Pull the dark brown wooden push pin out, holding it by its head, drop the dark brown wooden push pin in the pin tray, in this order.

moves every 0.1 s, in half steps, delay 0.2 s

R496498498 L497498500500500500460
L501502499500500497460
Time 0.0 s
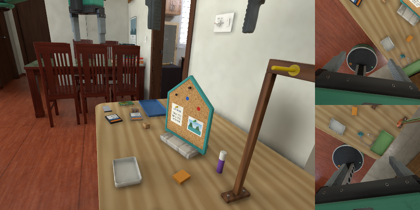C521 R510498309500600500587500450110e521465219 L441507405500600500586501450110e353472425

L510506496503500494460
L527516494505502490460
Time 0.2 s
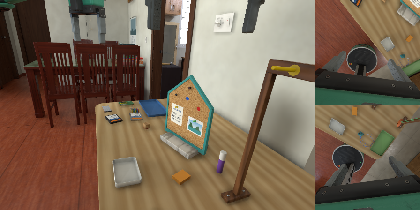C521 R510498309499600499587500450110e521465219 L442507405500600500586500450089e353472425

L547528492506502483460
R499498499 L564538490508502476470
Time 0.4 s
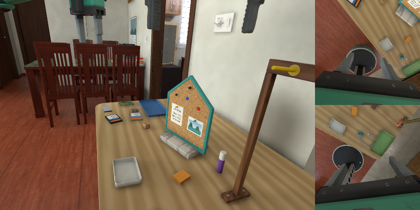C521 R510498309499600499587500450110e521465219 L444509405503600502586498449050e354473425

L574544490510502472500
L580546490513502469500
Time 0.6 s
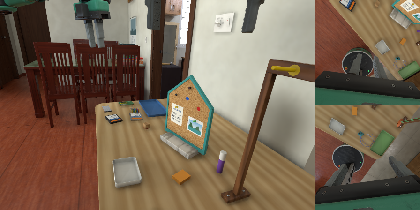C521 R510498309499600500587500450110e521465219 L452513404512599505585493449020e357476424

L583546490513502469500
L583544490513502469500
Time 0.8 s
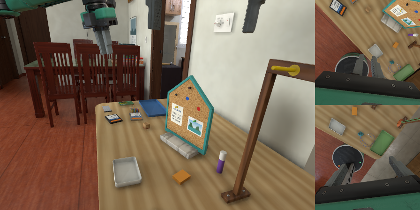C521 R510498309499600499587500450110e520465219 L461518403522597509584486447020e360479423

L582546493511502468500
L584544494511504468500
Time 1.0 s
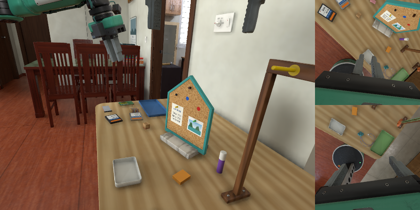C521 R510498309499600499587500450110e520465219 L470524402532594514582480446020e364483422

L582542496513504469500
L584540497513502469500
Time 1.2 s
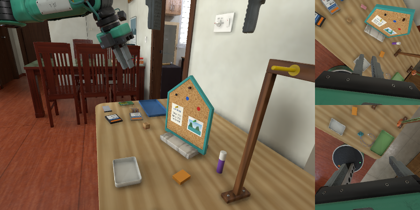C521 R510498309499600499587500450110e520465219 L480529402543589517578473444020e367488420

L585540499511502468500
L585538501511502468500
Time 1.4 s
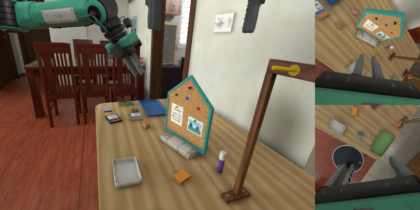C521 R510498309499600499587500450110e520465219 L489533401552583520574467442020e371492417

L583538506513502469500
L584534510513502469500
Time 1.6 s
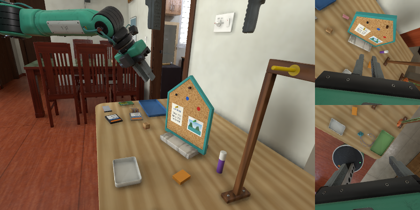C521 R510498309499600499587500450110e520465219 L499538402562575523570461440020e375497414

L584532513513502469500
L577528517511504471500
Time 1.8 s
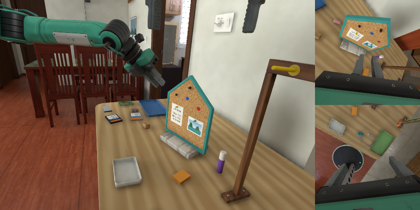C521 R510498309499600499587500450110e520465219 L508542403569567526565457437020e380501410

L567522520511504474500
L550514519508502479500
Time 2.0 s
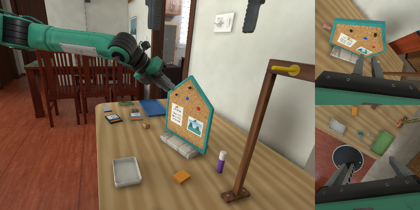C521 R510498309499600499587500450110e520465219 L517545404576558527559453434020e384506406

L532506514504500486500
L514502509503500492500
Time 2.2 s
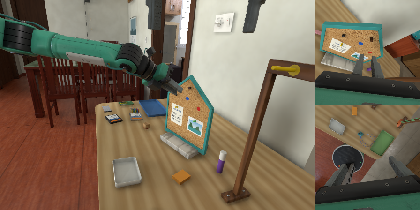C521 R510498309499600499587500450110e520465219 L524547407581552528555451432020e387509402

L503498503
hold
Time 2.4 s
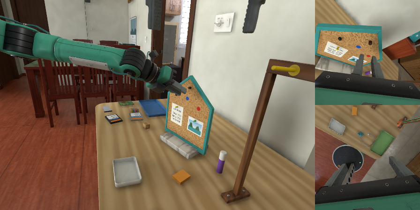C521 R510498309499600499587500450110e520465219 L526548408582549529553450432020e388510401

hold
hold
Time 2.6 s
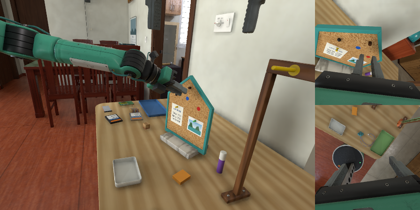C521 R510498309499600500587500450110e520465219 L526548408583548529553450432020e388510400

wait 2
L494496500
hold
L494496500
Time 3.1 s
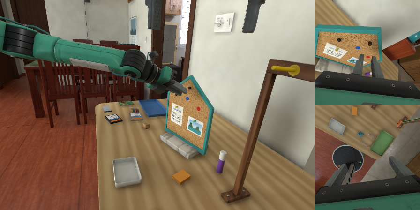C521 R510498309499600500587500450110e520465219 L526548408583548529553450432020e388510401

hold
hold
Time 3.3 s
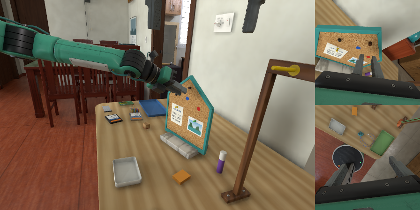C521 R510498309499600500587500450110e520465219 L525548408583548529553450432020e388510401

L501496501
L504494504
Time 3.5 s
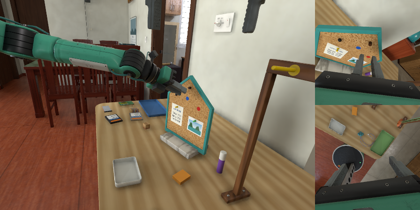C521 R510498309499600500587500450110e520465219 L525548408583548529553450432020e388510401

L508492509
L513490515500498500500
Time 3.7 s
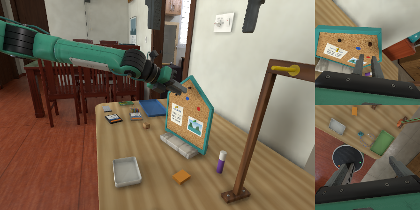C521 R510498309499600499587500450110e520465219 L526547409583548529553450432020e389510400

L518492516
L519496515
